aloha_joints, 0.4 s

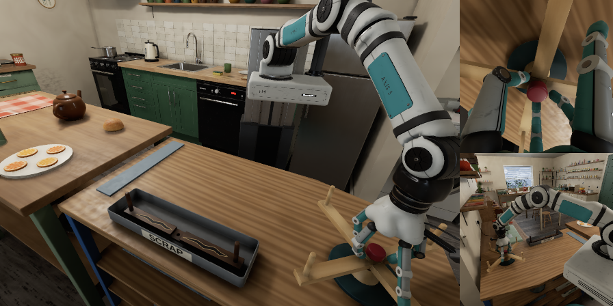R joints -20 63 64 0 53 129, 700 237 87, 0 0 -100, -32 -95 0, 48, tips 0 -32 146, 107 -35 134, 19 26 146, -18 25 147, -112 -37 130. Torso joints 822. Camera 1040 -64 510, -85 -10 -52, -15 99 4
[-0.352, 1.106, 1.112, 0.005, 0.920, 2.250, 0.30, 0.000, -0.032, 0.146, 0.107, -0.035, 0.134, 0.019, 0.026, 0.146, -0.018, 0.025, 0.147, -0.112, -0.037, 0.130, 0.822]

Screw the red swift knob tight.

[-0.351, 1.109, 1.107, 0.006, 0.926, 1.394, 0.30, 0.000, -0.033, 0.146, 0.110, -0.036, 0.131, 0.019, 0.026, 0.146, -0.018, 0.026, 0.147, -0.113, -0.037, 0.128, 0.822]
